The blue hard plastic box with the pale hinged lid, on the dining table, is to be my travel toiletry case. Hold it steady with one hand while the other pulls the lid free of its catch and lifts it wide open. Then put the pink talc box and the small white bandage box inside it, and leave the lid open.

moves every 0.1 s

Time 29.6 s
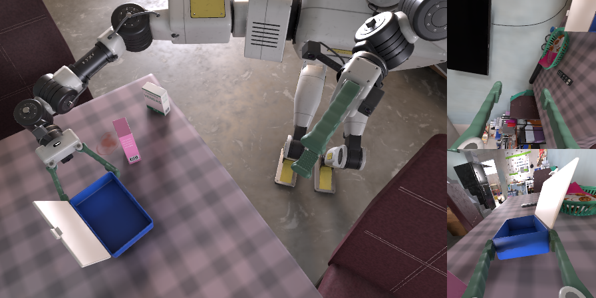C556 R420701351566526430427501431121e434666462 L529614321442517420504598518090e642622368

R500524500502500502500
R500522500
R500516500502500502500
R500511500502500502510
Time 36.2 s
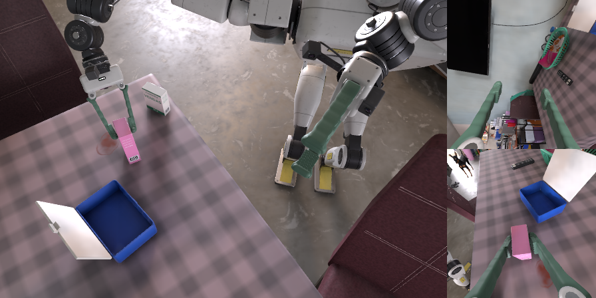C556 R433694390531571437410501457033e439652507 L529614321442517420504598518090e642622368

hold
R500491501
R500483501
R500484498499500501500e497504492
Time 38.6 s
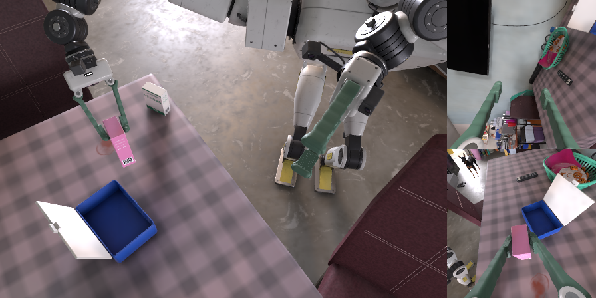C556 R434676377535571439413500450033e439639491 L528614321443517420504598518090e642622368

R501492488500499501500e506479492
R502493480499497501500e507476485
R503495470499495500500e510469475
R503497464499495500500e511470467
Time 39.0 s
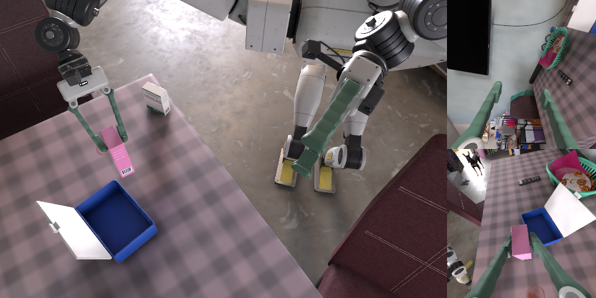C556 R435674368538571441416500446033e443626484 L529614322443517420504598518090e642621368

R503498460499495500500e511476461
R504498456499495500500e511482455
R504499454499494500500e511489451
R503499454498494500500e510497450
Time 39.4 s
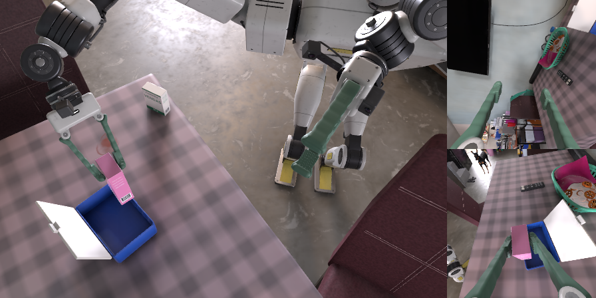C556 R437673349543572445421500438033e448617463 L529614322443517420504598518090e642621368

R503500454498494500500e509506451
R503499460498495500500e508511455
R503499469499496500500
R501499481
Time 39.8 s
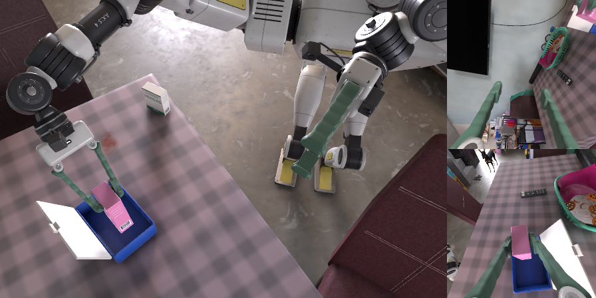C556 R439674331548571449428500431033e452621442 L529614321443517420504598518090e642622368

R500499493 L500499501
R500499500499500499500
hold
hold
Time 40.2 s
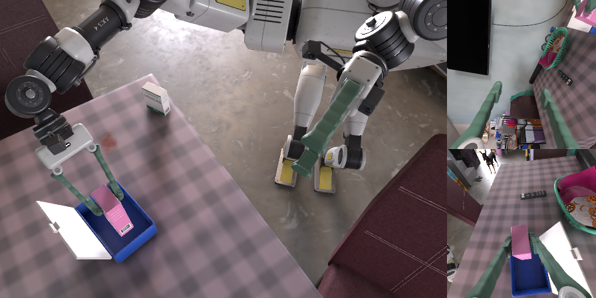C556 R439674330549571449428500431033e452622440 L529614321443517420504598518090e642622368

hold
R499499500
R499502500
R500509500
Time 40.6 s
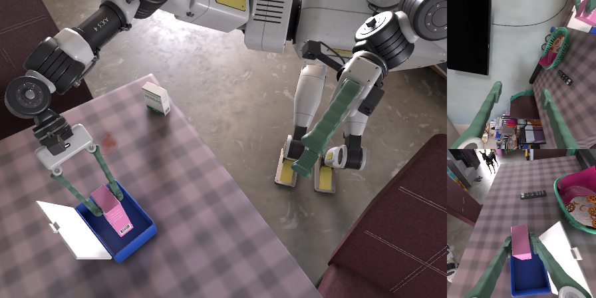C556 R439674330549571449428500431033e452623440 L529614322442517420504598518090e642622368

R500519500
R500530501
R500535501
R500530500
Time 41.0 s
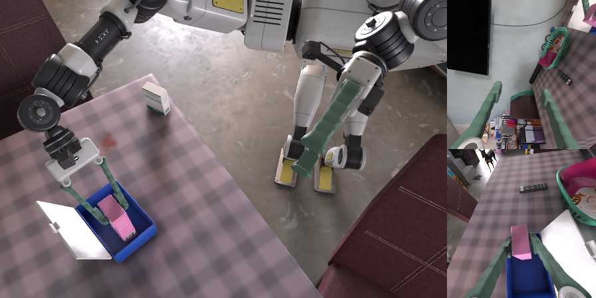C556 R439687330549571449428500431033e450626441 L529614321442517420504598518090e642622368

R500522500
R501513500
R500506500500500501518
hold
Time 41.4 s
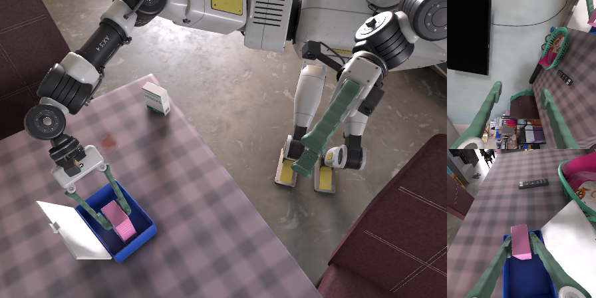C556 R439693330549571449428500431033e449629441 L529614321442517420504598518090e642622368

R500500500
hold
hold
hold
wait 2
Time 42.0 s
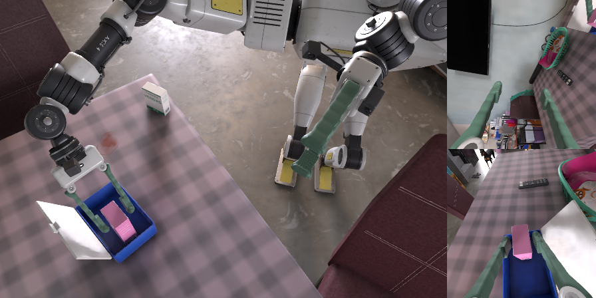C556 R439693330548571449428500431051e449629441 L529614321442517420504598518090e642622368

R499491502
R497481505
R496472512
R496470520500499499500
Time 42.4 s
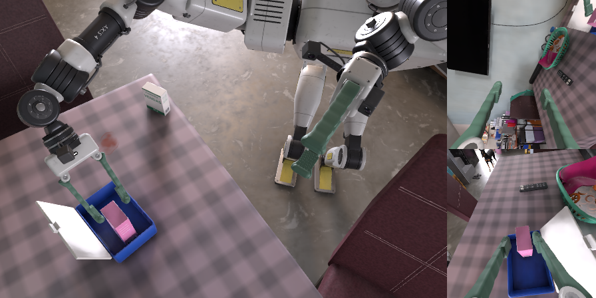C556 R438684334548571448428499431051e450625443 L529614321442517420504598518090e642622368

R499478535501497499500
R501490549501496500503
R503496555500496500500
R504499556501495500510e497489547
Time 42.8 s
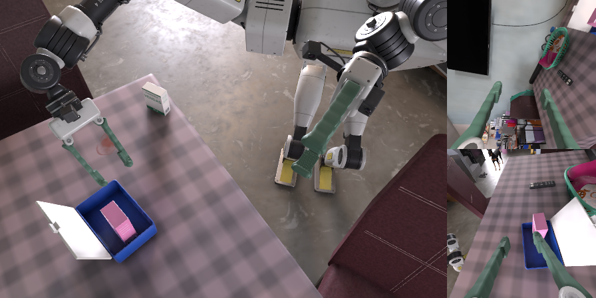C556 R438679355551571451431499428057e449618460 L529614321442517420504598518090e642622367

R504501556501495500500
R504501555501495500500
R504501557501495500508
R505500559502494500500
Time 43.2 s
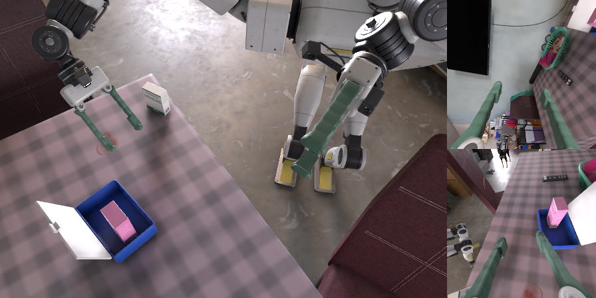C556 R440679380554570454436499423069e449614481 L529614321442517420504598518090e642622367

R505500561502494500500
R504501562501494500500
R504505562501494500500
R504510562502494500500
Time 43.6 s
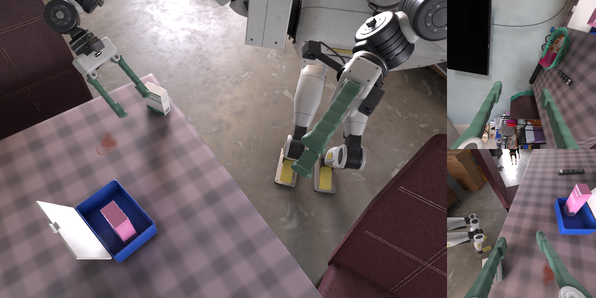C556 R442681407557571458442499419069e455610499 L529614322442517420504598518090e642622367

R504515560502494500500
R504521559501494499500
R504523554501495499500
R502519542501496500500
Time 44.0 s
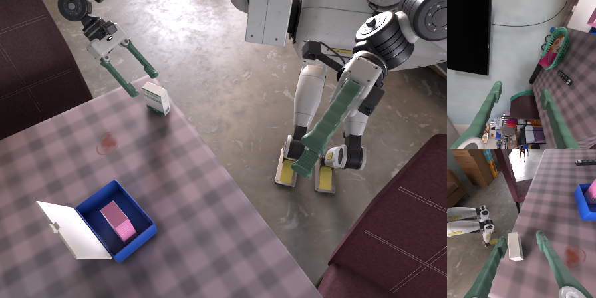C556 R443688428560570461447499416069e463606509 L529614322442517420504598518090e642622367

R501513527501497500500
R501507513
hold
hold
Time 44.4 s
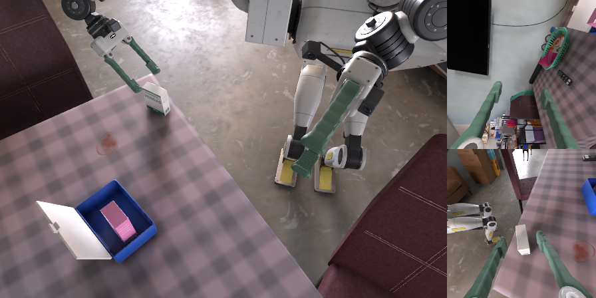C556 R444692436561570463449500414069e464604510 L529614321442517420504598518090e642622368

hold
R502506498
R505512496501499501491
R508519495e495505497
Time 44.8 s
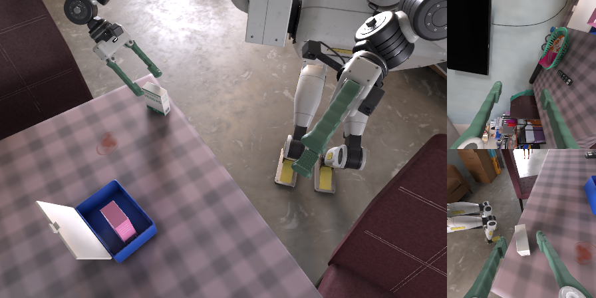C556 R445695435561571465449500414068e464604509 L529614322442517420504598518090e642622368

R510522494500499501483
R508518495
R505511497
hold
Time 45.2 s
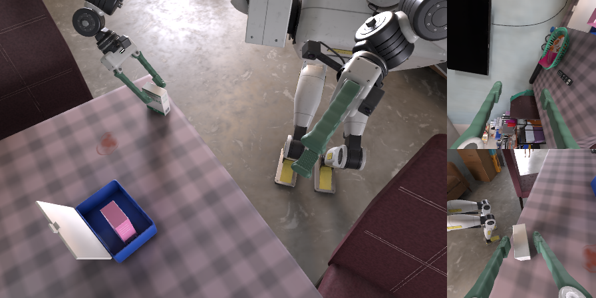C556 R448702433561571465450500413052e461607508 L529614321443517420504598518090e642622368

R501501500
R500500500500500500466
hold
hold
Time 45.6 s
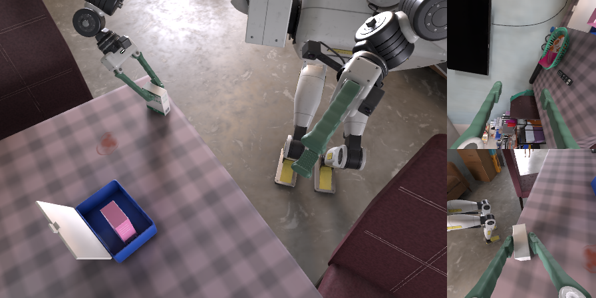C556 R448702433561571465450500413030e461607508 L529614321442517420504598518090e642622368

hold
hold
hold
hold
hold
